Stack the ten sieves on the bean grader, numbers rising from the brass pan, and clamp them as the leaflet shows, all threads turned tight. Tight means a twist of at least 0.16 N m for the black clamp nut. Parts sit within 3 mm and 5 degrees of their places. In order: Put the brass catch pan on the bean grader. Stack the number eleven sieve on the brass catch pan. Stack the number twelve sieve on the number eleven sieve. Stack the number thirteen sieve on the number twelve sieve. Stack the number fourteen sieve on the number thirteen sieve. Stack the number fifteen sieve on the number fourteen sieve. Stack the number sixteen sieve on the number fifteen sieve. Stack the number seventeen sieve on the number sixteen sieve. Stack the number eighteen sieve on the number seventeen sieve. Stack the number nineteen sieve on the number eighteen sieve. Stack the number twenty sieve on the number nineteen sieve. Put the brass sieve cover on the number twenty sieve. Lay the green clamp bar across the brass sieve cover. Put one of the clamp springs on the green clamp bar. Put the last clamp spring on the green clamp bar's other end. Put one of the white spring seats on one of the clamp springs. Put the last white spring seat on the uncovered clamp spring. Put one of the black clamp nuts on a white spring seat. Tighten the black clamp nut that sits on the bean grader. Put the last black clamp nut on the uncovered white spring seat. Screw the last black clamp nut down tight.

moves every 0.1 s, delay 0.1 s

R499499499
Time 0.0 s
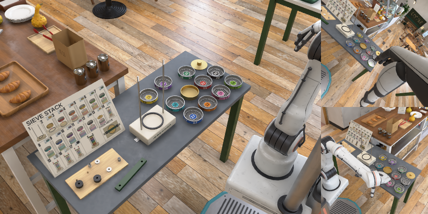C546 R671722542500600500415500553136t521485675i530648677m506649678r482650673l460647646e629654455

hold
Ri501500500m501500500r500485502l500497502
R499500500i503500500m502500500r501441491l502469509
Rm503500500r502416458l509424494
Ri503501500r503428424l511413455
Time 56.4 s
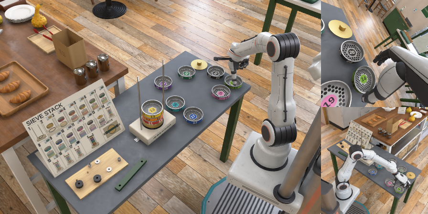C546 R606813613517599497518500598120t521496676i534637678m509637678r486557593l469555585e614686502

hold
hold
R499505498
R497512497t500504500i500497500m500497500
R498518497t500510500i500491500m500492500
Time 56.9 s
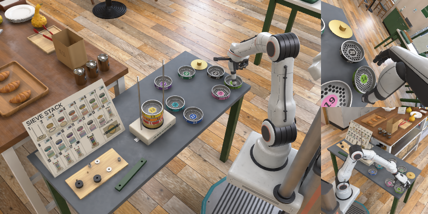C546 R605814613517599497518500598120t521496676i534637678m509637678r486557593l469555585e614686503

R499520498t500513500i500487500m500488500
R500519499t500512500i500488500m500488500
R499514499t500503500i500498500m500499500
R500507499t501509501i499498501m500499500r500500498l501500498
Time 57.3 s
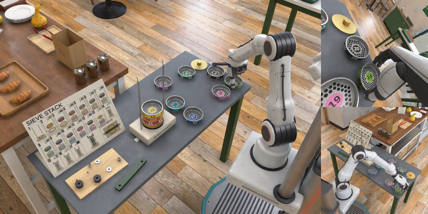C546 R605823612517599496518500598100t521505676i534626678m509627678r486557593l469555585e613688507

Rt501515501i499496501m500497500r500500496l501501496
Rt501516501i499493501m500494500r500500496
Rt500515500i500492500m500492499r500500496l501501496
Rr500500496l501501496
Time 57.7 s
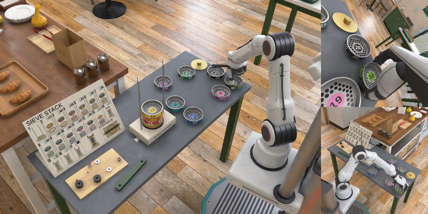C546 R605825612517599497518500598099t521508677i534627678m509628678r486557590l470556581e612689508

Rr500501496
Ri499492500r500501496l500501497
Rr500501496l500501497
R500498499
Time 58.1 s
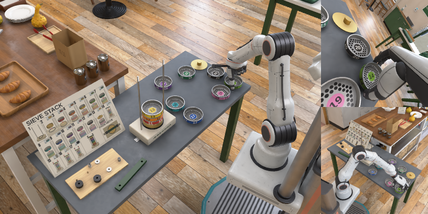C546 R605825612517599496518501598098t521507677i534626678m509627678r486558585l470557577e612689508

R500491499r500501496l500501497
R499482497
R494472492500498500500
R488469486500497500500r499502499l500501499
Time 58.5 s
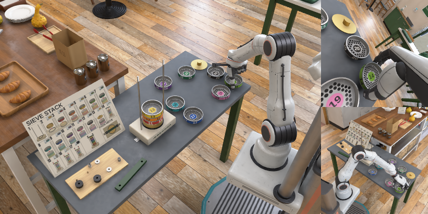C546 R604821612517599497518500598098t521507677i534626678m509627678r486559581l469559574e613687506

R479469478500496500500
R471471469500494500500
R466476464499492500500
R464480463499492500500
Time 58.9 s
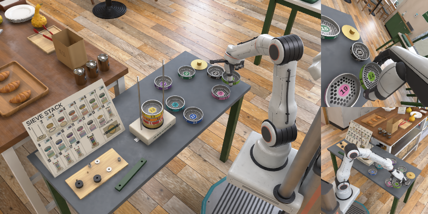C546 R596808603517599499511499599098t521507677i534626678m509627678r486560580l469560573e614682492

R462483461499492500500
R461486460498492500500
R462488462498492500500
R462488462498492501500
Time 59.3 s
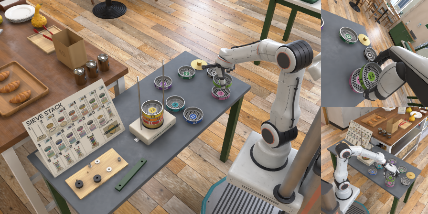C546 R582801589518598501501498600098t521507677i534626678m509627678r486560580l469560573e617679478

R462488460498491501500
R463489459498491501500
R464489459498491501500
R465489459498491501500
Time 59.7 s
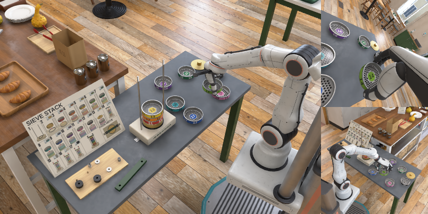C546 R564796570518598504487498599098t521507677i534626678m509627678r486560580l469560573e622678469

R464489458498490501500
R465489458498490500500
R465488457498489500500
R466488458498489501500
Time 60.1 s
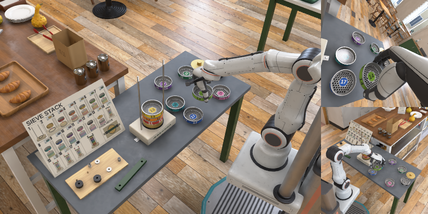C546 R549791552517598506473498596098t521507677i534626678m509627678r486560580l469560573e627678465

R465488458498489501500
R464488459498489501500
R463489460498490500500
R463489461498490500500
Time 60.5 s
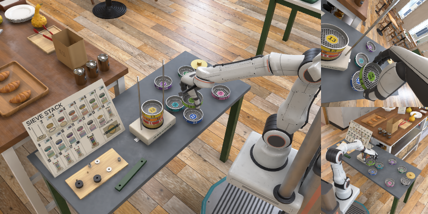C546 R534786534516598509458498591098t521507677i534626678m509627678r486560580l469560573e630679465

R463489465498490501500
R465490470498490501500
R463492475498490500500
R462492481498490501500
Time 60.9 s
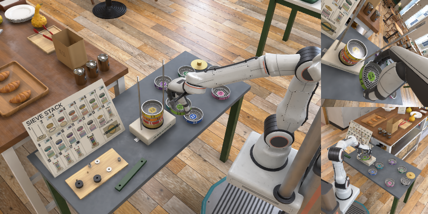C546 R519782518515598511445499584098t521507677i534626678m509627678r486560580l469560573e626678467

R461494489498490501500
R462496499499491501500
R464499510499492501500
R468502517499493501500
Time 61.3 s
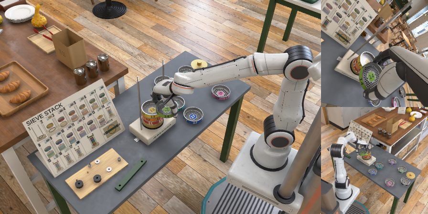C546 R505779513514598512435500576098t521507677i534626678m509627678r486560580l469560573e615679469

R473504522500494502500
R478505523500495502500
R483506521
R488507515
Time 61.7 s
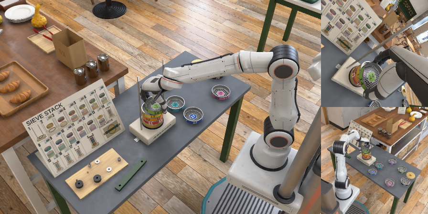C546 R490781521513598512428501569098t521507677i534626678m509627678r486560580l469560573e604680472

R495504508501499502500
R499500503
hold
hold
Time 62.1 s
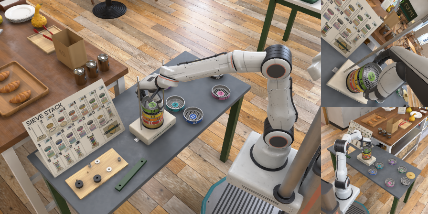C546 R487784525512598512427500568098t521507677i534626678m509627678r486560580l469560573e601681474

hold
hold
R502499501
hold
hold
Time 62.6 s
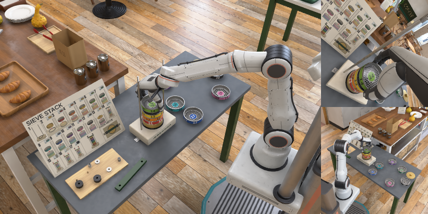C546 R487784525512599513427500568098t521507677i534626678m509627678r486560580l469560573e601681474

hold
R501502501
R501505501
R501508501
R501507501
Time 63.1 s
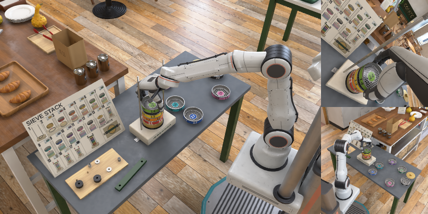C546 R487785525512599513427500568098t521507677i534626678m509627678r486560580l469560573e600681474

R501505500
hold
R501501500
R501501500
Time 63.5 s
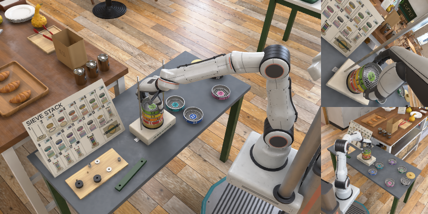C546 R487788525512599513427500568098t521507677i534626678m509627678r486560580l469560573e599682474

hold
hold
R501499500500499500500t501508500i500496500m500497500
Rt501500500i500499500m500499500
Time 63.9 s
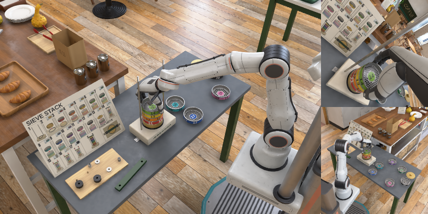C546 R487788525512599513426500568098t521507677i534626678m509627678r486560580l469560573e599682474

Rt500499500i500501500m500501500
R501497500500501500500t500499500i500502500m500502500
R501490500t500499500i500503500m500503500
R500482501t500498500i500503500m500503500
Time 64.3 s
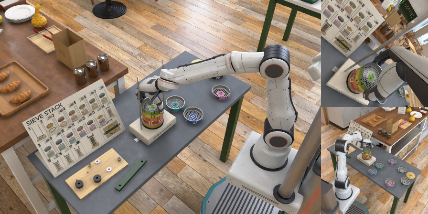C546 R487788525512598513426500568102t521505677i534628678m509629678r486560580l469560573e599682474

R499473503500499500500t500491500i500508500m500508500r500499502l501497503
R498468505500498500500t500491500i500508500r500497509l500498504
R496465506500498500500l501497508
R495464507500497500500r500499505l501499505
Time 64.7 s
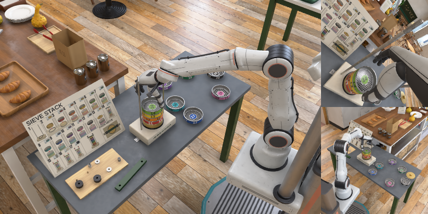C546 R486776527511598513425500566119t521496677i534636678m509637678r486558585l469557576e602681474

R495463509500497500500r500500503
R497463510500497500500r500500503l500500502
R499461511500496500500l500500502
R503459513500496500500r500500503l500500502
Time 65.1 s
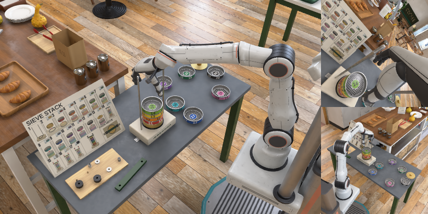C546 R483760531511598514422500563121t521495677i534637678m509637678r486557591l469556581e603681474

R510462514500496500500r500500503l501500502
R517467516500496500500l501500502
R526475517500496500500
R533483519500497501500l501499501
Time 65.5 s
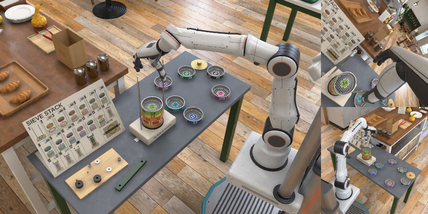C546 R486746536511598514419500558121t521495677i534637678m509637678r486557593l470556583e607680474

R536493522499497500500
R536502525499497500500
R531511529500498500500
R528516533501499500500
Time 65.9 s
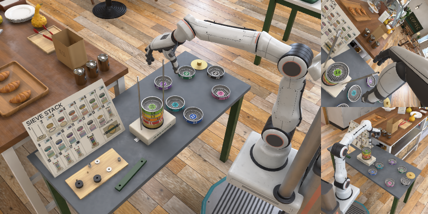C546 R502743548509599514416500554121t521495677i534637678m509637678r486557594l470555584e616679472

R523522537500498499500
R520526540
R517530542500499500500
R516532543501499500500
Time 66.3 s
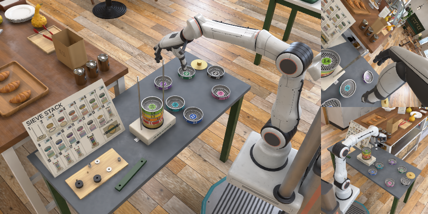C546 R512754564509599514414501551121t521495677i534637678m509637678r486557594l470555584e615679474

R515532542
R515532541
R515532540
R515533540
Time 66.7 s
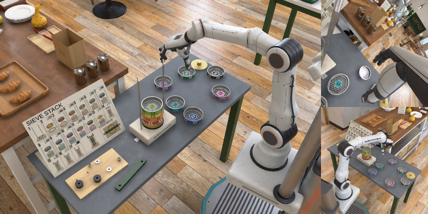C546 R518768583509599514414501551121t521495677i534637678m509637678r486557594l470555584e610681483

R515533540501499501500
R516534540
R516533540
R515532539
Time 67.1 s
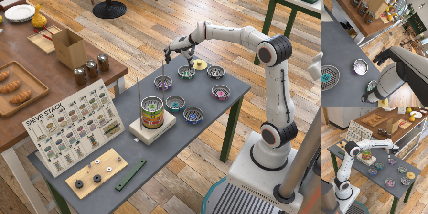C546 R524783600509599514413501550121t521495677i534637678m509637678r486557594l470555584e605685495

R516531539
R517532541502499500500
R516532541
R515531540501498501500
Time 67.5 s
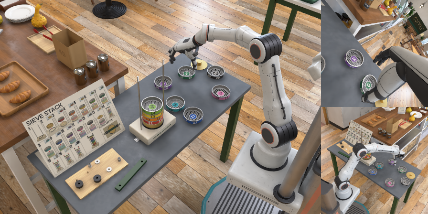C546 R531797618509599514413501549121t521495677i534637678m509637678r486557594l470555584e601692510

R513530534501498501500
R510529528
R505523516
R502516508501499500500
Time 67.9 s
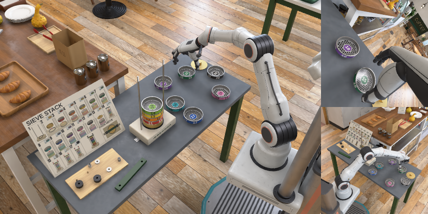C546 R536810632508599514412501547121t521495677i534637678m509637678r486557594l470555584e600702524

R500508502
hold
hold
hold
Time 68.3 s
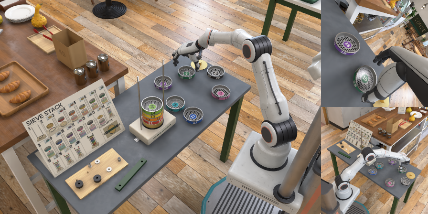C546 R537814634508599515411501546121t521495677i534637678m509637678r486557594l470555584e599705527

hold
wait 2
R500498498
hold
hold
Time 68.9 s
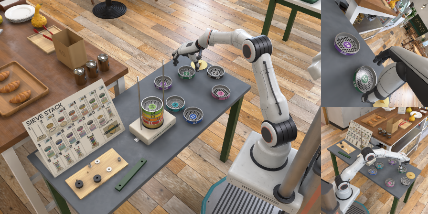C546 R536814633508599515411500546121t521495677i534637678m509637678r486557594l470555584e599705526

hold
R501506499
R501512499t500503500i500497500m500497500
R502519499t500508500i500492500m500491500
R501521499t500512500i500488500m500488500
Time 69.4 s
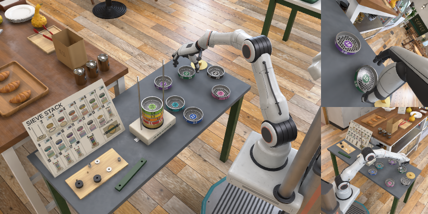C546 R536817633508599515411501547120t521496677i534636678m509637678r486557594l470555584e599706527

R501519499t500512500i500488500m500488500
R500513499t500501500i500499500m500499500
R501506499t500506501i499500500m500498500r500500498l500500499
Rt501512501i499497501m500496500r500500496l500500496
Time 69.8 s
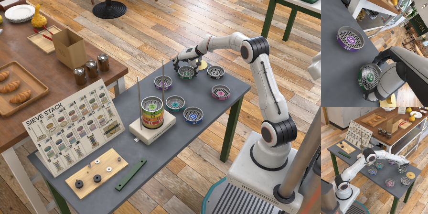C546 R537824633508599515411501547101t521504676i534626678m509626678r486557594l470555584e598708530

Rt501515501i499494501m500493500r500500496l501501496
R500499499r500500496l501501496
Rt500514500i500493500m500492499r500500496l501501496
Rr500500496
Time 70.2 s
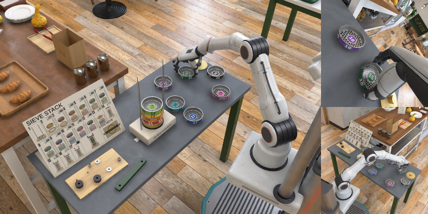C546 R537825633508599515411501546099t521506677i534627679m509627678r486557590l470556580e598709530

Rr500501496l500501497
Rr500501496l500501497
R500497499
R499490498t501515500r500501496l500501497
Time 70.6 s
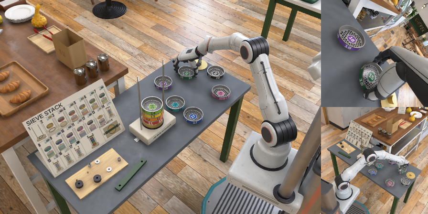C546 R537825633508599515411501547099t521506677i534626678m509627678r486558585l470557576e598709530

R497480497
R489471491501501500500
R480466484501502500500r499502498l500501499
R470465477500502500500
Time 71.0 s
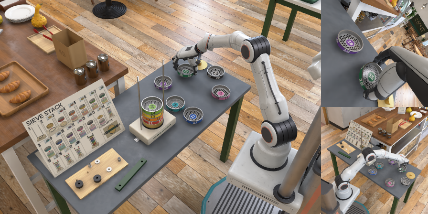C546 R535818632508599515412500547099t521506677i534626678m509627678r486558581l469558573e598706527

R465468473500502500500
R461470471500503500500
R459470470500503500500
R459471470499503499500
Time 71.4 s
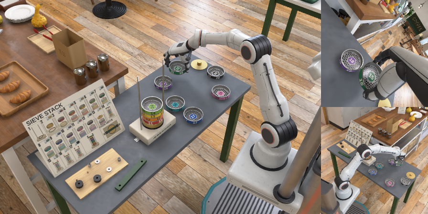C546 R520805621508598515414499550099t521506677i534626678m509627678r486560580l469559572e594699517

R459471470499503499500
R460471470500503500500
R461471470500504501500
R462470468500504500500
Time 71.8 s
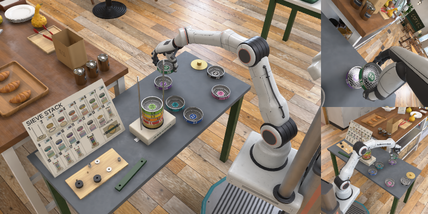C546 R502793608510598515416500554099t521506677i534626678m509627678r486560580l469559572e590696509

R465471467500504500500
R470472466500503500500
R476473465500503500500
R482474462500503500500
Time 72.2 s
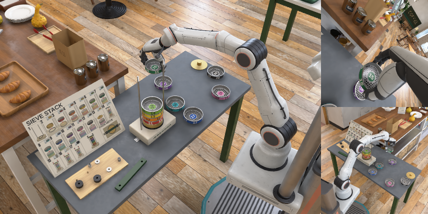C546 R487781594510598514420500559099t521506677i534626678m509627678r486560580l469559572e586694501

R485474457500503500500
R488474453499503500500
R490477451499503500500
R489481450
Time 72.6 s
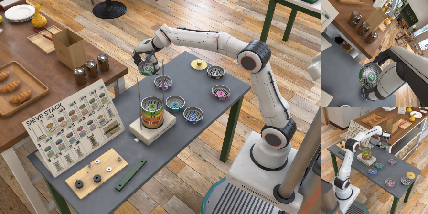C546 R480770576511598514423500563099t521506677i534626678m509627678r486560580l469559572e587690492

R489486450
R490492453499500499500
R493498455
R500505456499501500500
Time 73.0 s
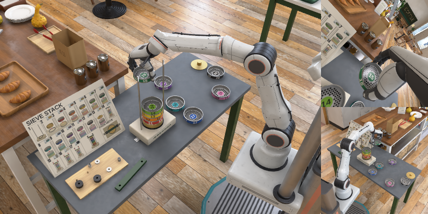C546 R475764555511598514424499565099t522506677i534626678m509627678r486560580l469559572e590686484

R507510457
R515514461499501500500
R519516467499501499500
R521518472499502499500
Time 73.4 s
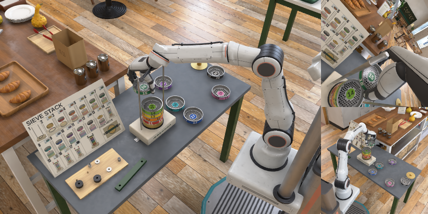C546 R478768537510598514425499566099t522506677i534626678m509627678r486560580l469559572e596683477

R520517477
R515516484499501499500
R509513491
R504508496
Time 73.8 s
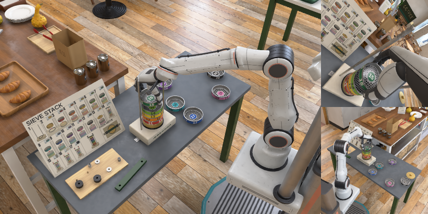C546 R485775526511598513426499567099t522506677i534626678m509627678r486560580l469559572e602681473

hold
hold
R501499501
hold
